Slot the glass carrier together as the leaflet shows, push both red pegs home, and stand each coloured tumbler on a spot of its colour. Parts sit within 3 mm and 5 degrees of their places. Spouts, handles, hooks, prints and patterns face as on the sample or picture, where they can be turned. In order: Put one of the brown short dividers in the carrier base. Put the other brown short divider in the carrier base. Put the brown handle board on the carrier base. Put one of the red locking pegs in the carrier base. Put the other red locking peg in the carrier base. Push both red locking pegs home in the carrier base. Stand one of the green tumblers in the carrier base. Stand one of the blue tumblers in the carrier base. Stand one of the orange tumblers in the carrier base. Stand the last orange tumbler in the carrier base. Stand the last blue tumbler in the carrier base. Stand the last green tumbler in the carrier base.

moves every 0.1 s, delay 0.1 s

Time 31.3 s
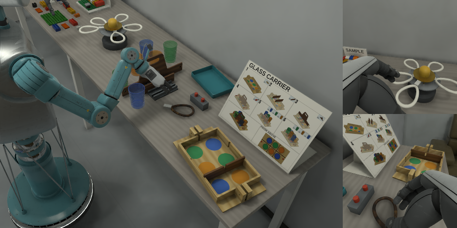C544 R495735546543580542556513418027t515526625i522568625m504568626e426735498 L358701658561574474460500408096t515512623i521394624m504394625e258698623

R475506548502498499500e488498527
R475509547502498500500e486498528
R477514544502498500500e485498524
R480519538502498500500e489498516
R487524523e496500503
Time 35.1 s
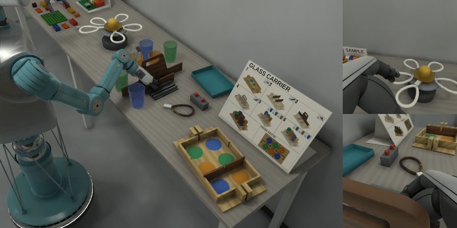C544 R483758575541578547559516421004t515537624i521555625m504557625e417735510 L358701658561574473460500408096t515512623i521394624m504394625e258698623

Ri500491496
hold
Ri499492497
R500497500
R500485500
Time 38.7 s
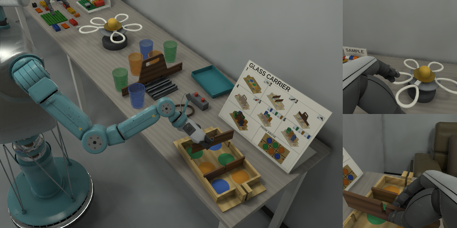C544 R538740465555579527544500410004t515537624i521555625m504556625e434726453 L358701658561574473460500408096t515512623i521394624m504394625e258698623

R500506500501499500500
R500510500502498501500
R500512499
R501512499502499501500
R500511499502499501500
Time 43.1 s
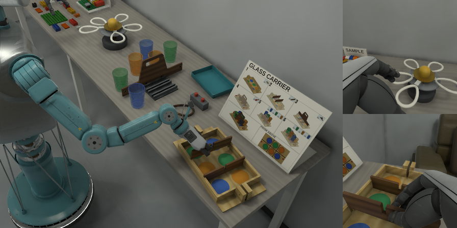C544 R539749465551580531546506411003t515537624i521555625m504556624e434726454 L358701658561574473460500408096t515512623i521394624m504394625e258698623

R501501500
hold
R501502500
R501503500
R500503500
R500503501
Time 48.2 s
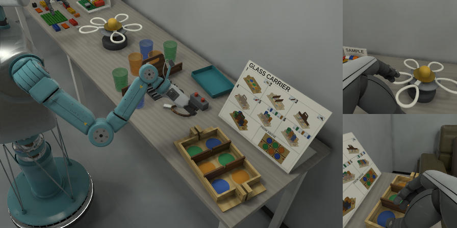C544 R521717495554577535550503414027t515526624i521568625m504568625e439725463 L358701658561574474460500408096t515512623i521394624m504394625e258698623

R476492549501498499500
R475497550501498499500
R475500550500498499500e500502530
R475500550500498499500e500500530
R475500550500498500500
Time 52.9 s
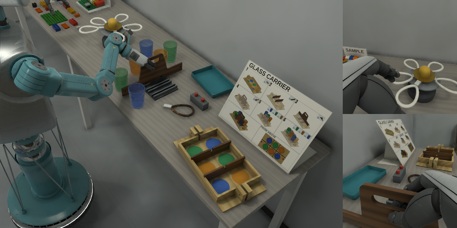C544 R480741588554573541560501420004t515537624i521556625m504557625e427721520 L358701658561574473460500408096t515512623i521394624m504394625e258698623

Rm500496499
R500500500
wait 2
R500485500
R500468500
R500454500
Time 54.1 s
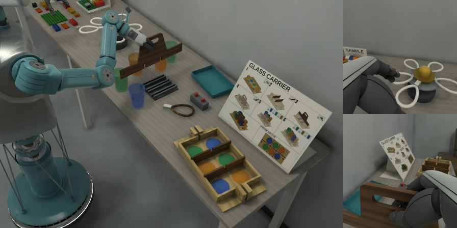C544 R479708589554574541560501420003t515538624i521556625m504556625e428711528 L358701658561574473460500408096t515512623i521394624m504394625e258698623

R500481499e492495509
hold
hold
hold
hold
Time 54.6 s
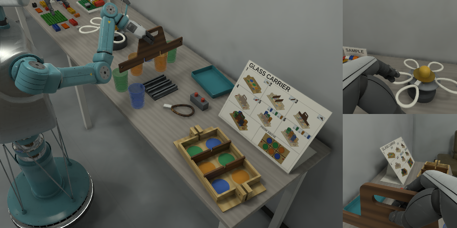C544 R479703588554573541560500420003t515538624i521556625m504556625e426709531 L358701658561574473460500408096t515512623i521394624m504394625e258698623

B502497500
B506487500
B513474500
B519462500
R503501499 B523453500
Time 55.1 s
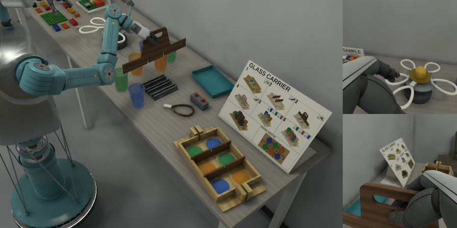C544 R489703583554573541560500420003t515538624i521556625m504556625e436710525 L368701653561574473460500408096t515512623i521394624m504394625e268698617

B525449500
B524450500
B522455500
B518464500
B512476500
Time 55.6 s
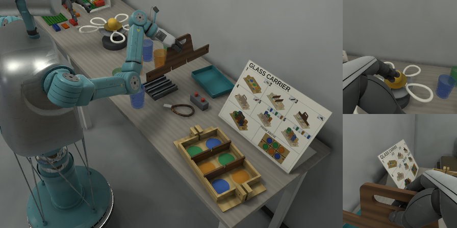C544 R515704570554573541560500420003t515538624i521556625m504556625e461709512 L394701640561575474460500408096t515512623i521394624m504394625e293698604

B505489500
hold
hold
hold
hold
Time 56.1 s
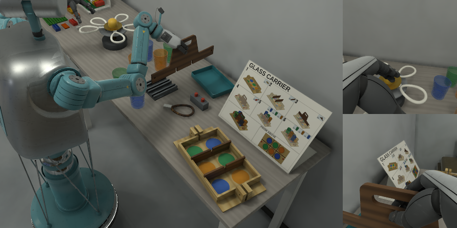C544 R517703569554573541560500420003t515538624i521556625m504556625e463709511 L396701639561574473460500408096t515512623i521394624m504394625e296698603

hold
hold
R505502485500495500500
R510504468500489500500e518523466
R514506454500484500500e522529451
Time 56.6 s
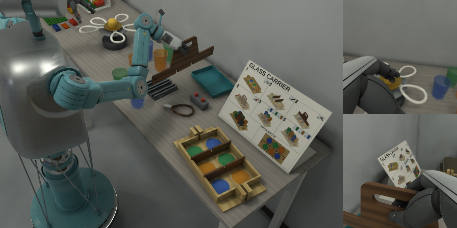C544 R519704563551573545566500425003t515538624i521556625m504556625e467714504 L396701639561574473460500408096t515512623i521394624m504394625e296698603

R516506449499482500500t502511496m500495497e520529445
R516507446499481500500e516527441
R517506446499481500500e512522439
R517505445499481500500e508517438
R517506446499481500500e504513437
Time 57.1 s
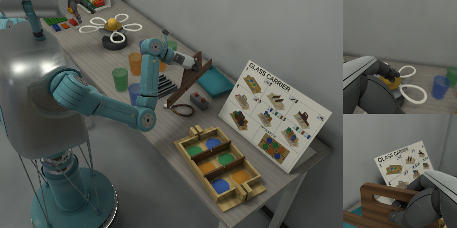C544 R527708535534574559587499451003t515538624i521556625m504556625e474727473 L396701639561574473460500408096t515512623i521394624m504394625e296698603

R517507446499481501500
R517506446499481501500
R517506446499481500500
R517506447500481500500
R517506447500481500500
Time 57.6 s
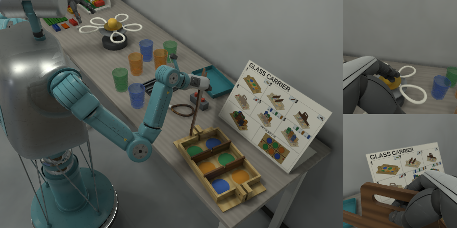C544 R535711507512575565599499484003t515538624i521556625m504556625e471730442 L396701639561574473460500408096t515512623i521394624m504394625e296698603

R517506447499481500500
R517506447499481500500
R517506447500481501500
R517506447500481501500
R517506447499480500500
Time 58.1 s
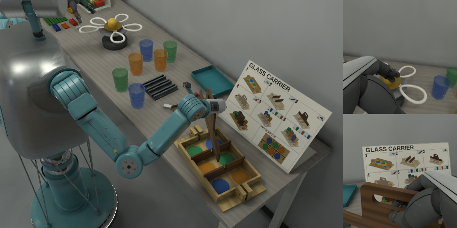C544 R543715479489575565598499518003t515538624i521556625m504556625e469723425 L396701639561574473460500408096t515512623i521394624m504394625e296698603

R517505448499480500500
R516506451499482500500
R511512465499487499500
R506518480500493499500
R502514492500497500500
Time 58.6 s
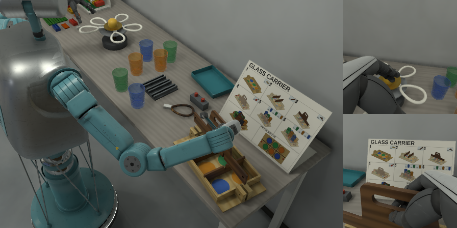C544 R548720457473576560590498543003t515538624i521556625m504556624e475712420 L396701639561574473460500408096t515512623i521394624m504394625e296698603

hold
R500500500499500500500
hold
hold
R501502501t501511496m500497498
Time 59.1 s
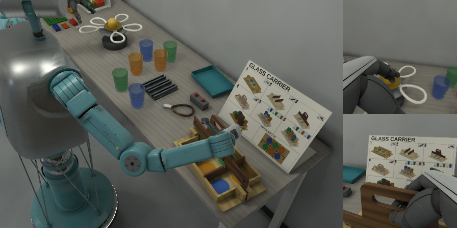C544 R549722457472576559590499544003t515538624i521556625m504556624e475712420 L396701639561574473460500408096t515512623i521394624m504394625e296698603

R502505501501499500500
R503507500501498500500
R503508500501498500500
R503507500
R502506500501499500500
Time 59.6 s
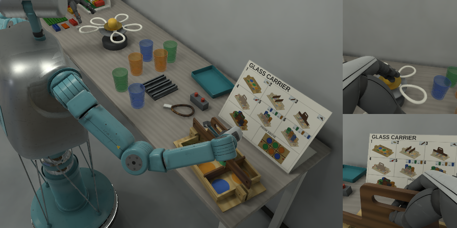C544 R550725457471575559589498546003t515538624i521556625m504556624e476712421 L396701639561574473460500408096t515512623i521394624m504394625e296698603

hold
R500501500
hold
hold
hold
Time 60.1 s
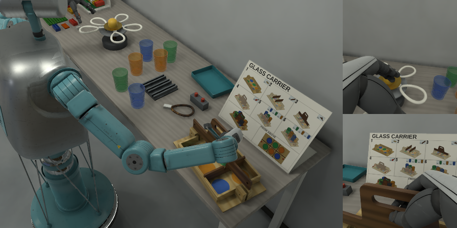C544 R550726457470575560588498547003t514538624i521556625m504556624e476712422 L396701639561574473460500408096t515512623i521394624m504394625e296698603

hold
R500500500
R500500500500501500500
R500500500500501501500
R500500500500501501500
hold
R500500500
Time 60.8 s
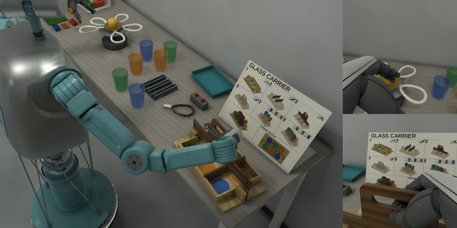C544 R550727457471574560589499546003t514538624i521556625m504556624e476712422 L396701639561574473460500408096t515512623i521394624m504394625e296698603

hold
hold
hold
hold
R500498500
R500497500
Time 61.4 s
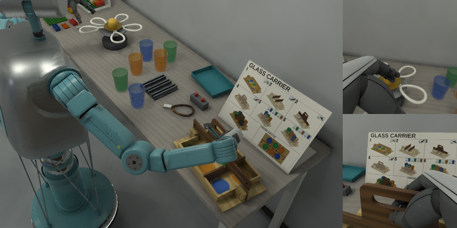C544 R550727457470574560589499546003t514538624i521556625m504556624e476712422 L396701639561574473460500408096t515512623i521394624m504394625e296698603

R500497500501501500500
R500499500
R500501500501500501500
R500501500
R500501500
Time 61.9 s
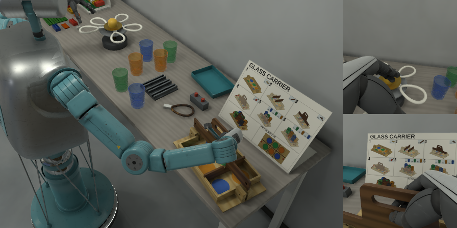C544 R550726457470573561589499545003t514538624i521556625m504556624e476712422 L396701639561574473460500408096t515512623i521394624m504394625e296698603

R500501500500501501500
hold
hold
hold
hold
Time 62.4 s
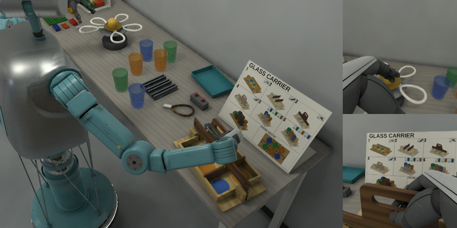C544 R550727457470573562590500544003t514538624i521556625m504556624e476713422 L396701639561574473460500408096t515512623i521394624m504394625e296698603

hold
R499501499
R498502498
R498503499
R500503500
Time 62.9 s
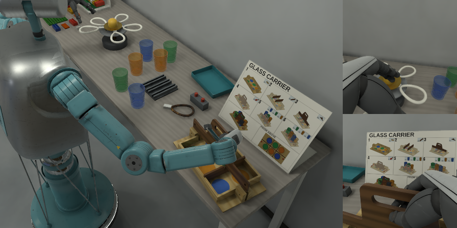C544 R550728457470573561590500544003t514538624i521556625m504556624e475713422 L396701639561574473460500408096t515512623i521394624m504394625e296698603

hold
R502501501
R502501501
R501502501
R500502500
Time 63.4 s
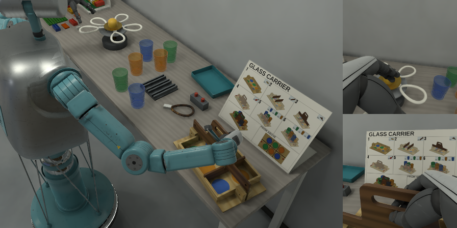C544 R550729457470573562590499544003t514538624i521556625m504556624e476713422 L396701639561574473460500408096t515512623i521394624m504394625e296698603

R499502500
R500501500
hold
Ri500491497m500497500
hold
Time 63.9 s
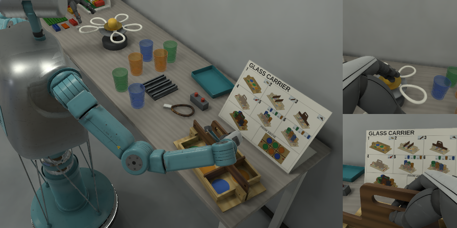C544 R550730457470573562590500544004t514538624i521556625m504556625e476713422 L396701639561574473460500408096t515512623i521394624m504394625e296698603

hold
hold
R500503499501500499500
R500506499
R500508499501499500500
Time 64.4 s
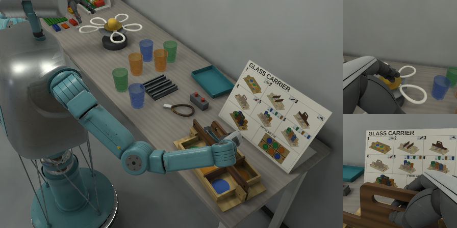C544 R550731457471573562590498544003t515537624i521555625m504556625e475714422 L396701639561574473460500408096t515512623i521394624m504394625e296698603

R500507499501499500500
R500507499
R500506499
R500506500
R500506500
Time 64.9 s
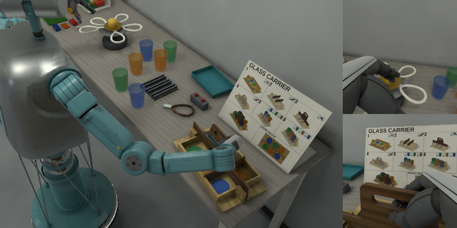C544 R551735457470572563589498545003t515537624i521555625m504556625e475715423 L396701639561574473460500408096t515512623i521394624m504394625e296698603

hold
R499503500500500500500
Rm501497498
hold
R500503501
hold
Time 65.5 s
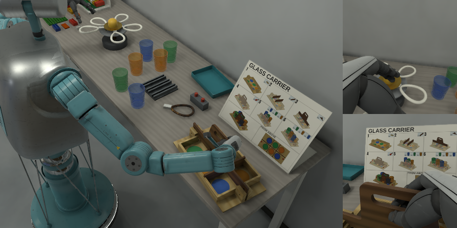C544 R550735457471572563589497545003t516538624i521555625m505556625e475715423 L396701639561574473460500408096t515512623i521394624m504394625e296698603

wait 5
R500501500
R499500500500499499500
R499498500
hold
R500500500
R500503500
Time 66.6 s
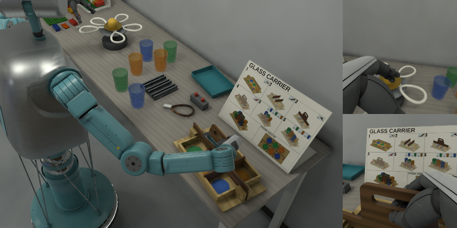C544 R550735457471572563589497545003t515538624i521555625m505556625e475715423 L396701639561574473460500408096t515512623i521394624m504394625e296698603

R500505500
R500507500
R500507500
Rt499510497i499491496
hold
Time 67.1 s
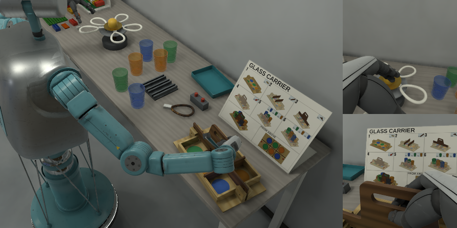C544 R550735457471572563589496545003t516537624i521555625m505556625e475715423 L396701639561574473460500408096t515512623i521394624m504394625e296698603

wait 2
R500503500
R500502499
R501500499
R501499498
R501501498
R500503499
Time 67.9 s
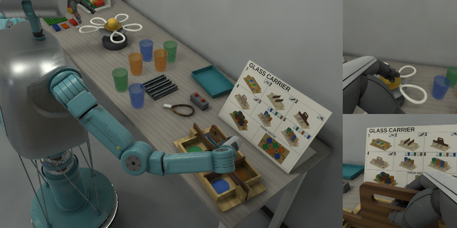C544 R551735456471572563589497545004t515537624i521555625m505556624e475715423 L396701639561574473460500408096t515512623i521394624m504394625e296698603

R500505500
R500506500
hold
R500501500
hold
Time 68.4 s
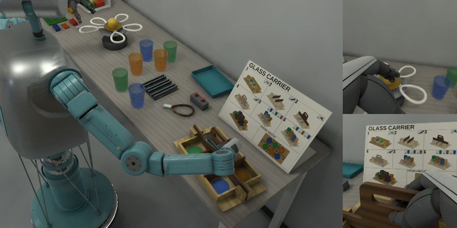C544 R551738456471572563589497545004t515537624i521555625m505556624e475716423 L396701639561574473460500408096t515512623i521394624m504394625e296698603

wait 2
R500501501
R500502501
R500503501
R500503501499500500500
R500503501t500512496i499492497
R500503500
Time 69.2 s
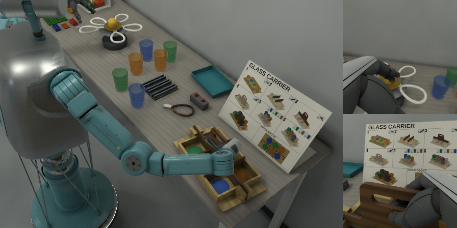C544 R551739456471573562589497545004t515537624i521555625m505556624e475716424 L396701639561574473460500408096t515512623i521394624m504394625e296698603

R500503500
R500504500
hold
hold
hold
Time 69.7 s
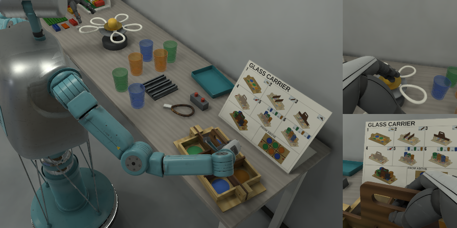C544 R551741456471573562589497545005t515536625i520556625m505556625e474716424 L396701639561574473460500408096t515512623i521394624m504394625e296698603

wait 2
R500500500t500506499i500496499m500499500
Rt501500500i500499500m500499500
Rt500499500i500501500m500501500
Rt500498500i500502500m500502500
Ri500502500m500503500
Rt500498500i500503500m500503500
Rt500492500i500509500m500509500
Rt500492500i500509500m500509500
hold
